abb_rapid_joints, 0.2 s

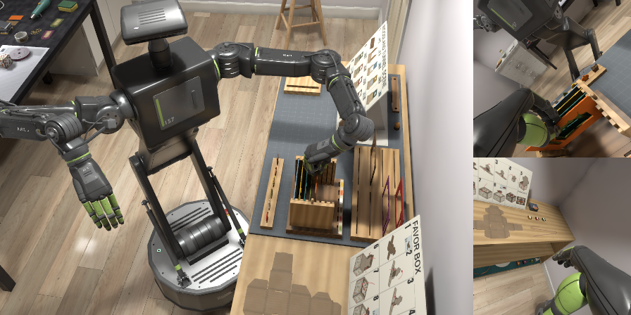R joints 16 114 13 122 104 -70 37, 373 -343 383, 0 0 -100, 100 0 0, 96, tips 15 -12 123, 21 106 124, 4 106 125, -13 107 122, -28 104 102. L joints 91 48 -89 74 126 -98 -110, 471 255 195, 9 -8 -99, 73 69 1, 0, tips 15 -40 124, 24 -54 125, 6 -53 125, -10 -41 59, -21 -40 54. Torso joints 462. Base. Camera 1189 -407 1332, -59 32 -74, 54 84 -7
T_ROB_R: MoveAbsJ [15.6,113.9,13.1,121.8,104.5,-70.3,36.5], vmax, fine, tool0;
T_ROB_R: g_MoveTo 96.0;
T_ROB_R: Set_thumb [14.9,-12.0,123.1];
T_ROB_R: Set_index [21.1,105.6,124.2];
T_ROB_R: Set_middle [3.9,106.3,125.3];
T_ROB_R: Set_ring [-12.5,106.7,121.6];
T_ROB_R: Set_little [-28.2,104.4,102.2];
T_ROB_L: MoveAbsJ [90.8,48.2,-88.9,74.3,126.4,-98.3,-109.6], vmax, fine, tool0;
T_ROB_L: g_MoveTo 0.0;
T_ROB_L: Set_thumb [15.1,-39.9,124.4];
T_ROB_L: Set_index [23.9,-53.9,125.2];
T_ROB_L: Set_middle [5.9,-52.6,125.1];
T_ROB_L: Set_ring [-10.2,-41.2,59.1];
T_ROB_L: Set_little [-21.3,-40.2,53.5];
Set_torso [461.9];
Set_base [0.0,0.0,0.0];

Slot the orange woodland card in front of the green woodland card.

T_ROB_R: MoveAbsJ [15.5,113.9,13.1,121.8,104.4,-70.2,36.5], vmax, fine, tool0;
T_ROB_L: MoveAbsJ [88.1,48.2,-88.9,74.3,124.9,-96.3,-111.2], vmax, fine, tool0;
T_ROB_L: Set_thumb [15.3,-46.2,122.4];
T_ROB_L: Set_index [23.4,-51.7,124.4];
T_ROB_L: Set_middle [5.7,-49.1,123.5];
T_ROB_L: Set_ring [-10.0,-41.1,59.1];
T_ROB_L: Set_little [-20.9,-39.7,54.2];
